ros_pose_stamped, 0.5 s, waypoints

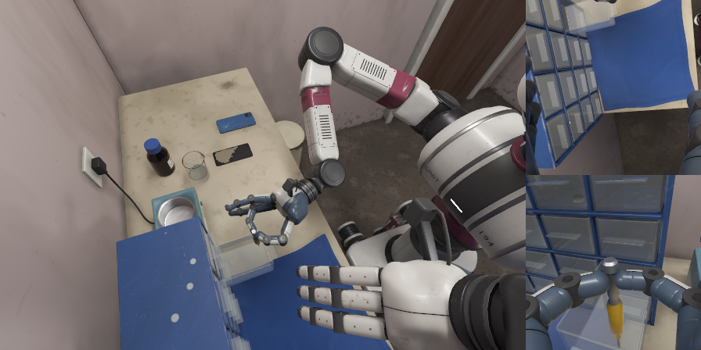R 646 -103 206, 94 33 -8, 33 -94 0, 3, tips 0 -12 128, 23 78 145, 0 8 131, -23 84 143. L 554 95 413, 19 -37 -91, -93 23 -29, 126, tips 0 76 145, 23 -74 147, 0 -74 147, -23 -74 147. Camera 685 120 783, -16 -53 -83, -94 33 -2
right_pose: {position: {x: 0.6458, y: -0.1026, z: 0.2060}, orientation: {x: -0.725, y: -0.126, z: -0.667, w: 0.114}}
right_gripper: {position: 0.0029}
right_thumb: {thumb_x: 0.0000, thumb_y: -0.0125, thumb_z: 0.1279}
right_index: {index_x: 0.0230, index_y: 0.0779, index_z: 0.1448}
right_middle: {middle_x: 0.0000, middle_y: 0.0081, middle_z: 0.1306}
right_ring: {ring_x: -0.0230, ring_y: 0.0845, ring_z: 0.1428}
left_pose: {position: {x: 0.5537, y: 0.0953, z: 0.4135}, orientation: {x: 0.582, y: -0.785, z: 0.210, w: 0.033}}
left_gripper: {position: 0.1261}
left_thumb: {thumb_x: 0.0000, thumb_y: 0.0758, thumb_z: 0.1449}
left_index: {index_x: 0.0230, index_y: -0.0741, index_z: 0.1465}
left_middle: {middle_x: 0.0000, middle_y: -0.0741, middle_z: 0.1465}
left_ring: {ring_x: -0.0230, ring_y: -0.0741, ring_z: 0.1465}

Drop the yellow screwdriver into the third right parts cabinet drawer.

right_pose: {position: {x: 0.6841, y: -0.0970, z: 0.1732}, orientation: {x: -0.869, y: -0.127, z: -0.474, w: 0.067}}
right_gripper: {position: 0.0000}
right_thumb: {thumb_x: 0.0000, thumb_y: 0.0028, thumb_z: 0.1175}
right_index: {index_x: 0.0230, index_y: 0.0787, index_z: 0.1449}
right_middle: {middle_x: 0.0000, middle_y: -0.0169, middle_z: 0.1096}
right_ring: {ring_x: -0.0230, ring_y: 0.0897, ring_z: 0.1396}
left_pose: {position: {x: 0.5544, y: 0.0956, z: 0.4135}, orientation: {x: 0.582, y: -0.785, z: 0.210, w: 0.033}}
